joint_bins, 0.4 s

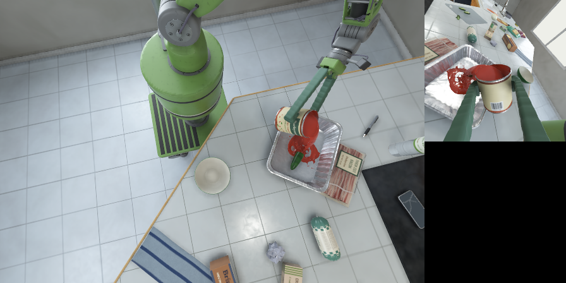R joints 16 41 107 128 -71 104, 426 -352 162, -51 -62 -59, -81 12 57, 100. Torso joints 96. Camera 51 -498 769, 5 22 -97, 97 -23 0

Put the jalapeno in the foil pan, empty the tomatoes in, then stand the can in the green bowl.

135 132 116 140 123 75 160 128
